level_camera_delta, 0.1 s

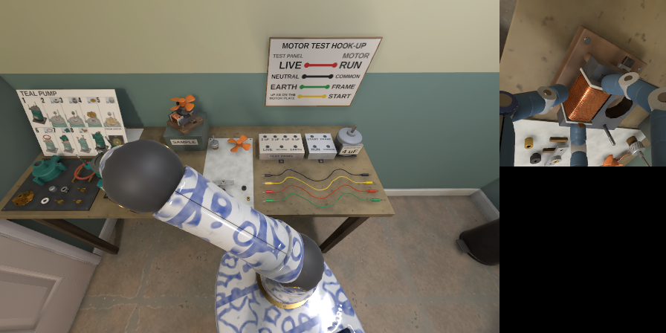R -309 683 396, 0 93 36, 1 -36 93, 45, tips 0 -25 143, 31 11 145, -32 12 145. Camera 1549, 0 80 60, 100 0 0

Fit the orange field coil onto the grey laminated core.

R500499500500500500501t500489502i499503500m501503500
